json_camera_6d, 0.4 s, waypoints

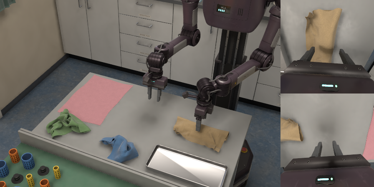R 69 21 1794, -3 84 54, -91 -24 33, 36. L 288 136 1717, 1 78 62, 42 -57 71, 85. Base. Camera 2069, -1 -78 -62
{"right": {"position": [0.069, 0.021, 1.794], "rotation": [-0.412, 0.486, -0.771, -0.911, -0.243, 0.333], "gripper": 0.036}, "left": {"position": [0.288, 0.136, 1.717], "rotation": [-0.908, -0.252, 0.334, 0.419, -0.568, 0.709], "gripper": 0.085}, "base": [0.000, 0.000, 0.000]}

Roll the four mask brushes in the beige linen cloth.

{"right": {"position": [0.069, 0.021, 1.793], "rotation": [-0.412, 0.487, -0.770, -0.911, -0.244, 0.333], "gripper": 0.036}, "left": {"position": [0.287, 0.141, 1.719], "rotation": [-0.908, -0.252, 0.334, 0.419, -0.568, 0.709], "gripper": 0.085}, "base": [0.000, 0.000, 0.000]}
